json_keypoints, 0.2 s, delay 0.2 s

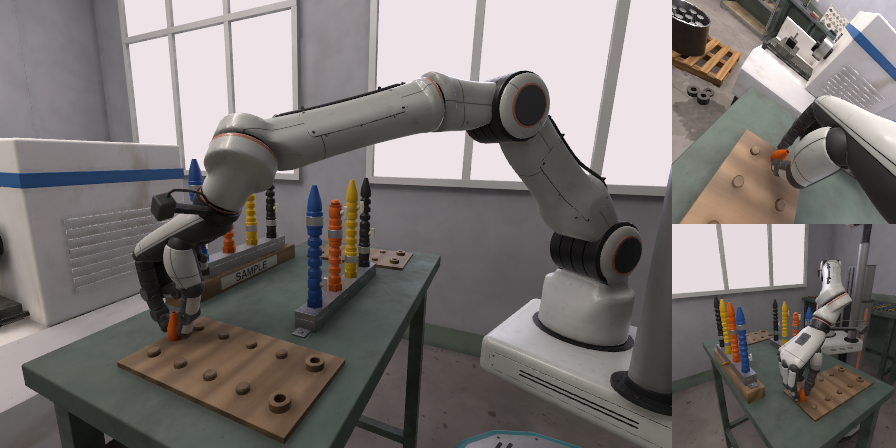R 446 679 854, 0 1 -100, 92 39 0, 4, tips 21 48 176, 23 85 178, 9 61 98, -14 57 87, -30 57 78. Base. Camera -70 804 1108, 73 -65 -20, -66 -75 1
{"arm": {"points": [445.9, 678.0, 973.8, 435.2, 673.9, 853.7, 457.4, 683.3, 853.8], "thumb": [20.8, 47.6, 176.2], "index": [22.7, 84.9, 177.9], "middle": [9.1, 61.2, 97.5], "ring": [-13.8, 57.3, 86.8], "little": [-29.7, 56.6, 77.8]}, "base": [0.0, 0.0, 0.000]}

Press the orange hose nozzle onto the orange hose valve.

{"arm": {"points": [453.7, 656.8, 1016.6, 444.9, 653.5, 896.6, 463.3, 661.4, 896.7], "thumb": [23.4, 72.0, 167.6], "index": [26.6, 60.2, 168.8], "middle": [9.2, 61.4, 91.4], "ring": [-14.7, 59.0, 80.6], "little": [-30.3, 58.4, 73.1]}, "base": [0.1, 0.0, 0.000]}
